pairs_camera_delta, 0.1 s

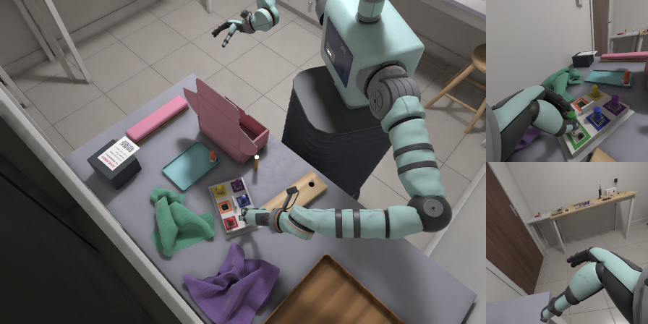R -91 -473 1253, -73 64 22, -41 -68 61, 81, tips 13 -10 103, 18 89 104, 3 90 105. L 22 147 973, -17 -2 99, 98 -11 16, 9, tips 13 -29 104, 18 -51 105, 3 -49 105. Base. Camera 988, 3 -51 -86

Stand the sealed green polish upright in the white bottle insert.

R: position x=+0 y=+0 z=+0 rotation rx=-0.1 ry=+0.0 rz=+0.0 | L: position x=+0 y=+1 z=+3 rotation rx=+0.1 ry=-0.3 rz=-0.4 grip=-9 thumb thumb_x=+1 thumb_y=-11 thumb_z=-3 index index_x=+0 index_y=+7 index_z=-2 middle middle_x=+0 middle_y=+4 middle_z=-2 | base forward=+0 left=+0 turn_left=+0.0
